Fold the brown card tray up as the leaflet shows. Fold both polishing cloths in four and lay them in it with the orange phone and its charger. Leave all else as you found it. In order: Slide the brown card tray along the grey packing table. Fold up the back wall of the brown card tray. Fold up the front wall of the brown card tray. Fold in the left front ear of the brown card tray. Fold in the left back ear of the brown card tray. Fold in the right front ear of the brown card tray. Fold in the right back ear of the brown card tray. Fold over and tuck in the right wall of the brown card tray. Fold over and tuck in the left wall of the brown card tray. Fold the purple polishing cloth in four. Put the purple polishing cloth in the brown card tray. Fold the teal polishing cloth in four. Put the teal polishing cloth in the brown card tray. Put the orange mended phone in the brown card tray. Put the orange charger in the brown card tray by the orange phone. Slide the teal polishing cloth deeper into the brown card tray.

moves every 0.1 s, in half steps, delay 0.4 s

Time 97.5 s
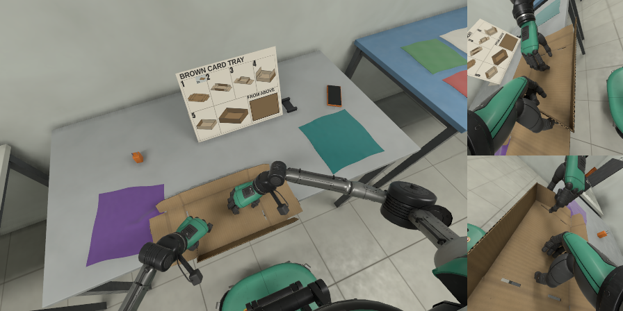C559 R502693316499600500404499472048t515515624i521578625m504578625r488578622l472580609e604635300 L466684290499600500442499418031t510486624i515424625m506456575r490460566l479461560e426624193

Rt502503500 Li500505500
Li500506500
Li500506500
Li500506500
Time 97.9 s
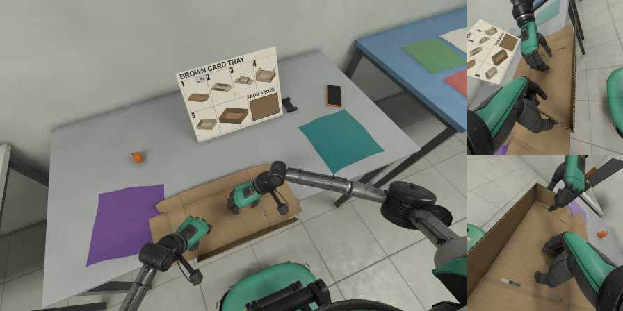C559 R502693316499600500404499472048t515515624i521578625m504578625r488578622l472580609e604635300 L466684290499600500442500418028t510487624i515430626m506456575r490460566l479461560e426624193

Li501506500
Li501506500
Rt502504500i499500500m500500501 Li501506500
Li500506500
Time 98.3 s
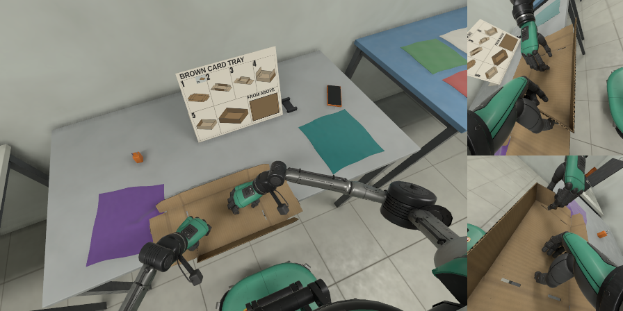C559 R502693316499600500404499472048t515515624i521578625m504578625r488578622l472580609e604635300 L466684290499600500442500418025t510487624i515437626m506456575r490460566l479461560e426624193

Li500506500
Lt505496500i501507499
Lt506478497i504518492m500500498r500500498l500500498
Lt507462490i506530481m500500497r500500497
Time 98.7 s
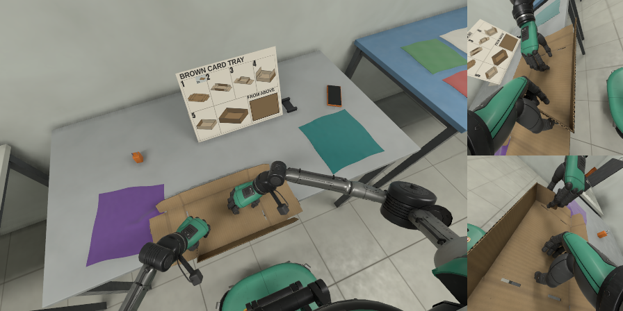C559 R502693316499600500404499472048t515515624i521578625m504578625r488578622l472580609e604635300 L466684290499600500442500418022t510487624i516444626m506456575r490460566l479461560e426624193

Lt509453484i505532475r500500497l501500497
Li504517486m500500497r500500497l501499497
Ri500501500 Lt512457483i504510495m500500497r500500497
Rm500502501 Lt513457482r500500497l501500498
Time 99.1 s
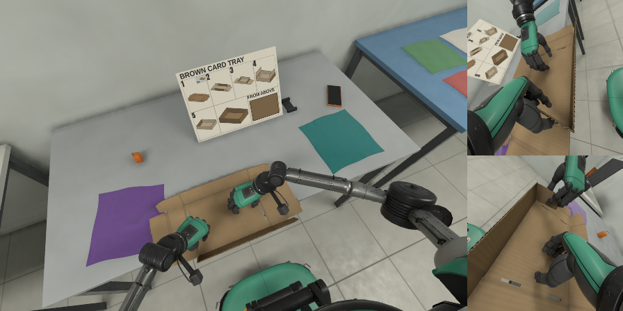C559 R502693316499600500404499472047t515515624i521578625m504577625r488578622l472580609e604635300 L466685290499600500442499418007t509482623i520464618m506455574r490460565l478461558e426624193

Lt514458482i502512492m500500497r500500497l500500498
Rm500501500 Lt514466484i503515488m500500497l500500498
Li504515487m500500497r500499497l500500498
Rt499501500 Lm500500497l500499498
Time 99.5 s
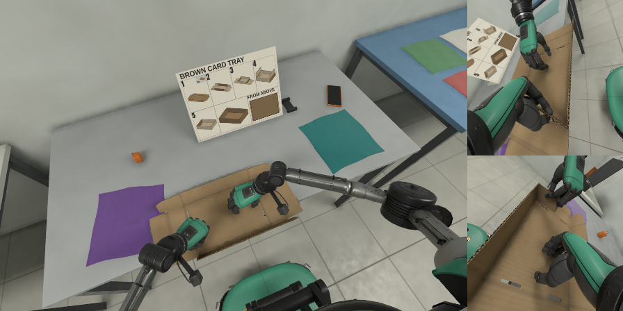C559 R502693316499600500404499472046t516517624i520578625m504577625r488578622l472580609e604635300 L467685290499600499442499418000t505465620i521471615m506454570r490460561l479460555e426624193

Ri501499500
Rt498499500m501501501 Lt515478489i503512490m500500497r500499499l500499499
Lt515479490i502510491
Rt497498500 L500496506t511493498i499495502m500501501r500500501l500500501
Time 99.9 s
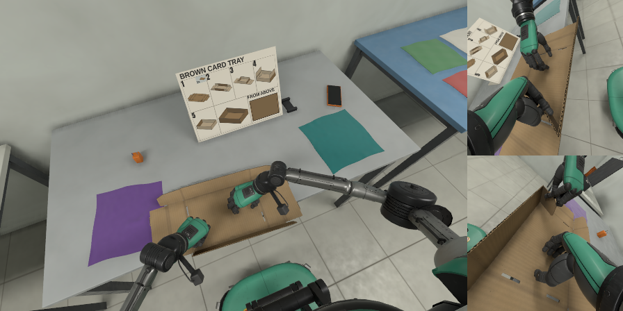C559 R502693316499600500404499473045t517519624i520578625m504578625r488578622l472580609e604635300 L466685290499600500443499418000t503452616i521473614m506454567r490460558l479460553e426625193

L500494511t512518506i495467511m500502507r500501504l501501504
Rt496497500 L501494515t510533507i494452512m500501507r500501508l501502507
L501494515t510536507i495453510m500500506
Rt496497500 L500500513t510532503i497460501m500501504l500501504
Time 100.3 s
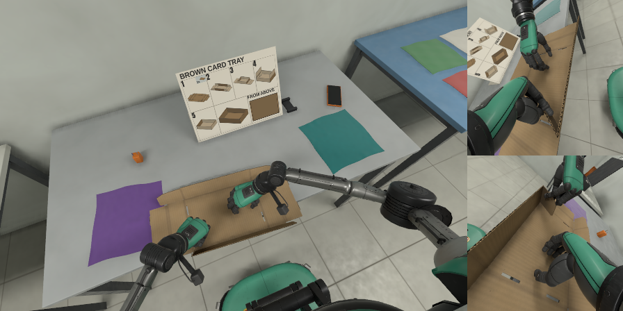C559 R502693316499600500404499473045t517519624i521578625m504578625r488578622l472580609e604635300 L466685290499600500443499418000t503450617i521473614m506454564r490459557l478459552e426625193

L500502511t509521500m500501503r500500502
Rt496496501 L505502508t508513500i499496500
Ri500500501 L513502505t506506500i500507501
Rt496496501m500502501 L516502502t505501500
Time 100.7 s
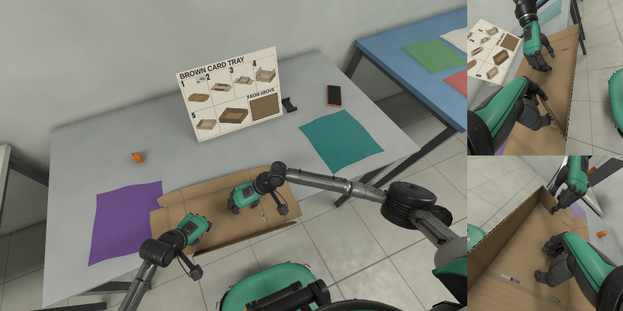C559 R502693316499600500404499473045t516518624i521578625m504577625r488578622l472580609e604635300 L466684293500600500442500418032t512485624i515422625m506456573r490460565l479461559e427627195

Rt495495500 L518502503t502497500
L518502503t501494500
L516502504t500492500
Rt497496500 L510502502t499492500
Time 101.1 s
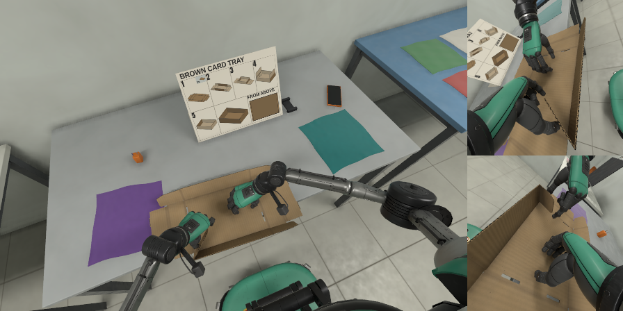C559 R502693316499600500404499473045t516518625i521577626m504577625r488578622l472580609e604635300 L469684294500600500442500418044t520497624i515420625m506457574r491460566l479461560e428628197

Rt498496500 Lt499492500
Lt498494500
Rt499497500i501501500m500502500 Lt498495500
hold
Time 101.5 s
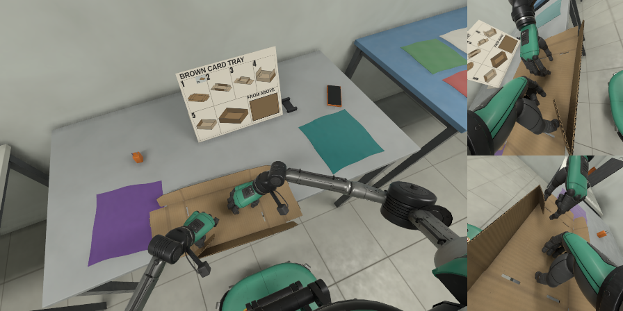C559 R502693316499600500404499473047t513516624i521577626m504577625r488578622l472580609e604635300 L471685294500600500442500418037t519491624i515420625m506457574r491460566l479461560e429630197

Rt500497500 Lt498498501
Rt500497500
Ri500501500 L493498502
Rt500498500 L481494499
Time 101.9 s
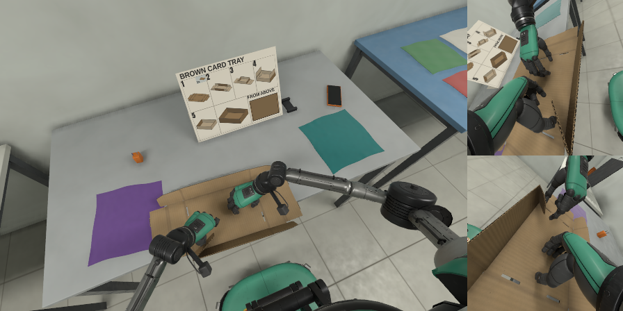C559 R502693316499600500404499473048t513515624i521577626m504578625r488578622l472580609e604635300 L472685294500600500442500418031t516485624i515420625m506457574r491460566l479461560e429630197

Rm499501501 L473490498t500501500
Rt501498501i500501500 L472490496
L473490498t501502500
L473492498
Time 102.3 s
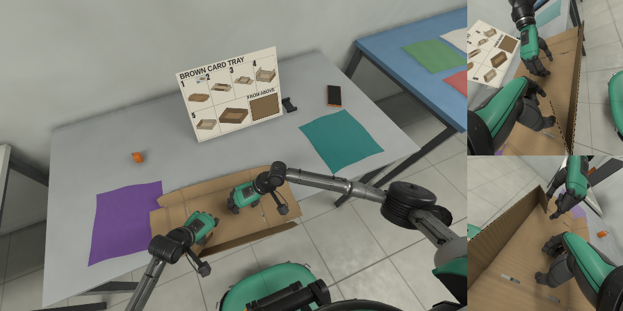C559 R502693316499600500404499473048t514515624i521578625m504578625r488578622l472580609e604635300 L470684294500600500442500418030t514483625i515420625m506457574r491460566l479461560e428629197

Rt502498500 L473486498
L475478499
Rt503498500 L477472500
L479472499
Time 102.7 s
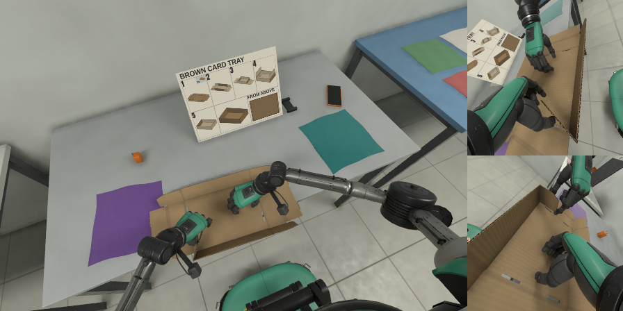C559 R502693316499600500404499472048t513515625i521578625m504578625r488578622l472580609e604635300 L464682293500600500442500418031t515485625i515420625m506457574r491460566l479461560e426625195

L479470499
Rt503499500 L479472499t500499499
Rt504499500 L474478512t500495499i500505500
L467490531500502500500t500495500
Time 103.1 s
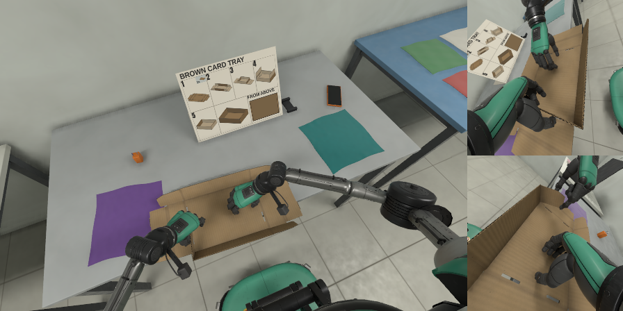C559 R502693316499600500404499472048t514515624i521578625m504578625r488578622l472580609e604635300 L460677293500600500442500418032t515485625i515420625m506457574r491460566l479461560e424621194

L462498544500504500500i500505500
Rt503500501m500500501 L459502547500504500500t500497500i500505500
L460502545500504500500t500496500
L460502545500504500500t500496500i500504500
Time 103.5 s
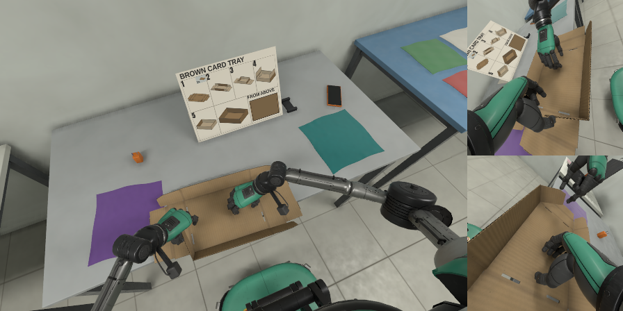C559 R502693316499600500404499472049t515515624i521578625m504578625r488578622l472580609e604635300 L454672295500600500442500418027t515482624i515424625m506457574r491460566l479461560e423619195

L462502546t500496500i500504500
L461502547500502500500t500496500i500504500
Rt503500500 L461500547500504500500t500496500i500504500
L462502546t500496500i500504500
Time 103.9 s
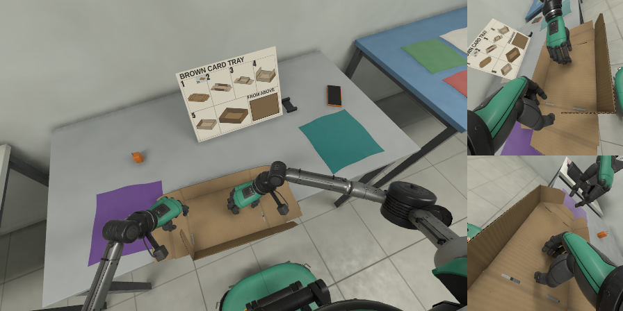C559 R502693316499600500404499472048t515515625i521578625m504578625r488578622l472580609e604635300 L446673304500600500440500420020t515477624i515428625m506457574r491460566l479461560e425625204

L462502546501504503500t500496500i500505500
Rt503501500 L460502545501504503500t500496500i500505500
L459500547t499496500i500505500
L460500545500502500500t499496500i500505500
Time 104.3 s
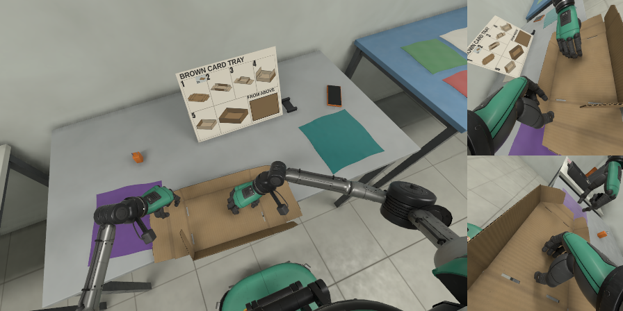C559 R502693316499600500404499472048t515515625i521578625m504578625r488578622l472580609e604635300 L438673313501600500438500422013t515473624i515433625m506457574r491460566l479461560e427628214

L470500536500502500500t500496500i501505500
Rm500499500 Lt500496500i501505500
Ri500500501 Lt500496500i500505500
Rt503502500 Lt500496500i500505500
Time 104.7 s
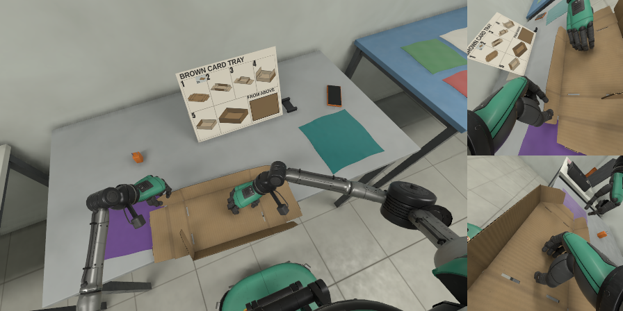C559 R502693316499600500404499472048t515515624i521578625m504578625r488578622l472580609e604635300 L430673323500600500436500423006t515468624i515439625m506457574r491460566l479461560e430628225

Lt500495500i500505500
Rt501502500 L500502504t500495500i501505500
L501508513500504500500t500495500
Ri499499500 L504518523500508500500t500496499i501506498
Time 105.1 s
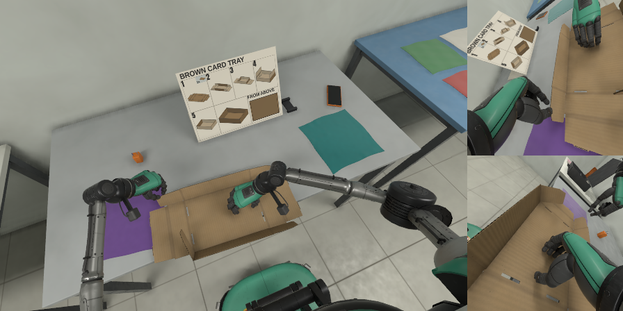C559 R502693316499600500404499472048t516515624i521578626m504578625r488578622l472580609e604635300 L429673324500600500436500423000t515464624i516444626m506457574r491460566l479461560e430627228

L506524530500512500500t501489496i502511496m500500497r500500497l500500497
Rt500501500 L505524532500510500500t500495499i500504499l501500497
R504518500 L502522522500506500500t500496499i499499500m500500497l500499498
R504520501 L501526509t500496499m500499500r499499500l500499500
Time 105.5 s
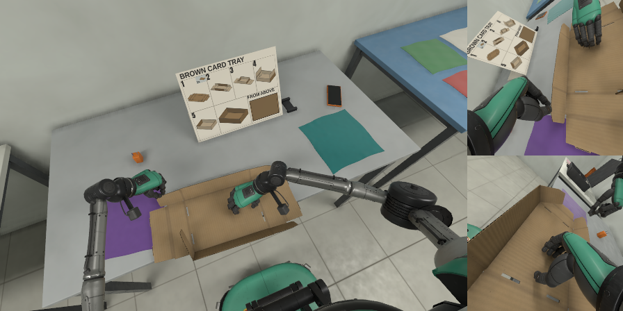C559 R502693316499600500404499472047t516516624i521578626m504577625r488578622l472580609e604635300 L429675327500600500433500426000t515461625i517450625m506457574r491460566l479461560e432628231

R504522501 L499530502i500499500m500500501r499500502l500500501
R504526501t500502500m500501500 L500534500t500497499i500499500m500500502l500500502
R504528501i500499499 L500538500m500500502r500500502
R504530501 L501542498t505497499i501501499l500500501
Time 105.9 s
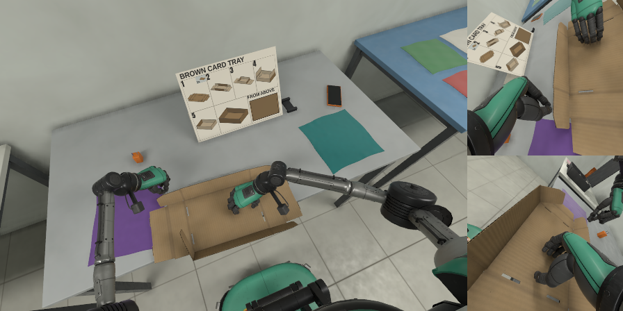C559 R502693316499600500404499472047t516515624i521578626m504577625r488578622l472580609e604635300 L430680331500600500430500428000t514461625i517450625m506456571r490460563l479460557e435628237

L502538494t507489497i502510496m500500499r500500499
Lt507486495i503514494m500500498r500500498l500500498
Rt499503501i500501501 Lt506490498i501507498m500500497r500500497
Rt500507500i500499501m499500501 Lt505494499i499501500m500500499r500500499
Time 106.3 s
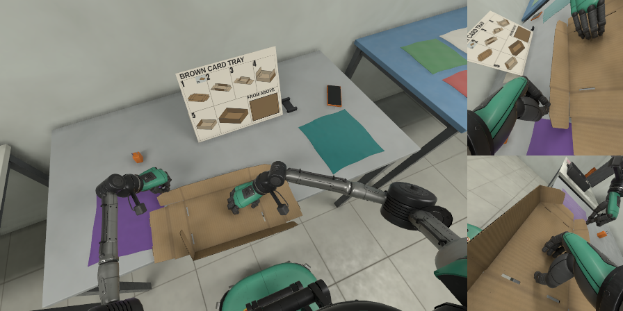C559 R502693316499600500404499472048t516514624i521577625m504577625r488578622l472580609e603635300 L429683332500600502430501428000t509458623i517449625m506456573r490460565l479461559e436628239

Rt500511499i499497500m500499500 Lt505496500i498498501l501500500
Rt500513499i499496500m500498500 Lt505498500i499497501m500500502r500500502l501500501
Rt500511499i499497500m500499500 L502512488t505492498i500503499
Rt499510499i499498500 L503512469t509462479i507535478m500500499r500499499l500500499
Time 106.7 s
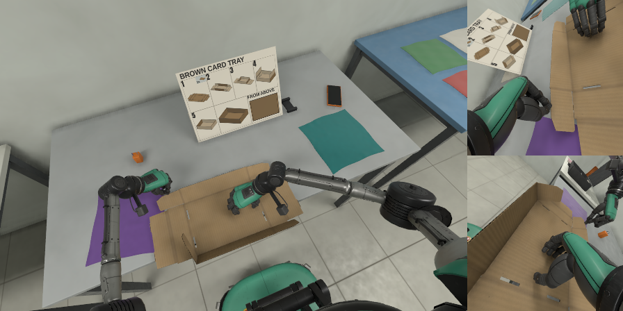C559 R502693316500600500404500472048t516513625i522576625m504577625r488578622l472580609e603635300 L430685331500600501430501428000t510459624i518452625m506456571r490460563l478461557e437629238

Rt499508499i499499500m500501500 L508512450t509466483i507532482m500500497r500500497l500500497
Rt499507500 L515510442t507487496i502512495r500500497
Rt499505500i499501501 L519502447t507510505i498487505m500501499r500500499l500500499
Rt500504500 L531504452m500501501r500500502l500500502
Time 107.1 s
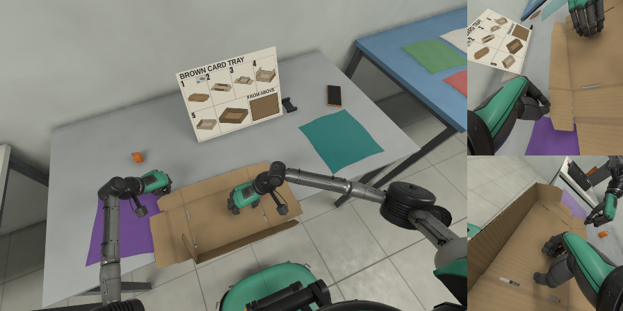C559 R502693316500600500404500472047t516514624i522575625m504575625r488578622l472580609e603635300 L430685329500600501430501428000t509456623i517451625m506456572r490460564l479461558e436630236

Rt500503500m500501501 L542510456t512466478i506526479
L553518462i506525480m500500497r500499498l500499499
Ri500503501 L555522471i505520484m500500497r500500497l501499498e494504464
L554510488t510478487i502508495m500500497r500500497l501499498
